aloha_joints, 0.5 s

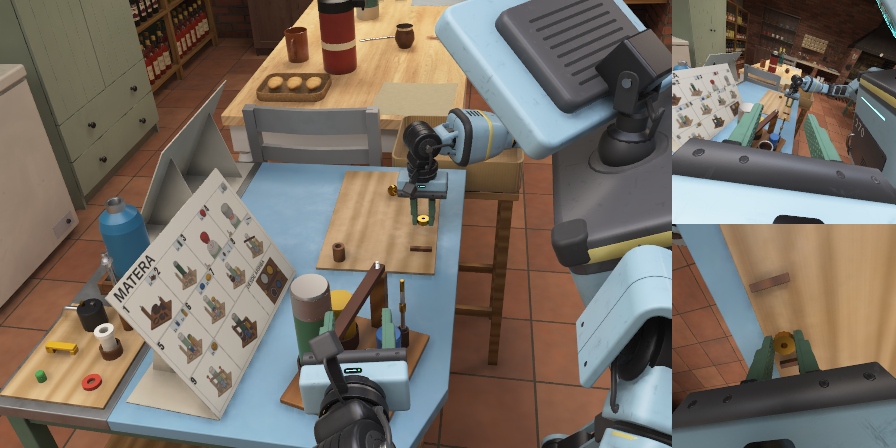R joints 52 65 -31 107 -111 96 -64, 432 -427 49, -1 0 -100, 100 4 -1, 27. L joints 43 51 17 117 -49 75 -36, 407 280 384, 20 -98 -7, -98 -21 5, 57. Torso joints 429. Base. Camera 254 812 909, 25 -78 -57, -96 -25 -8
[0.749, 0.894, 0.302, 2.037, -0.861, 1.310, -0.625, 0.52, 0.903, 1.135, -0.538, 1.868, -1.936, 1.679, -1.113, 0.24, 0.429, 0.000, 0.000, 0.000]

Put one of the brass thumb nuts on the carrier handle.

[0.746, 0.893, 0.303, 2.037, -0.862, 1.311, -0.626, 0.52, 1.293, 1.130, -0.702, 1.958, -1.749, 1.884, -1.190, 0.14, 0.430, 0.000, 0.000, 0.000]
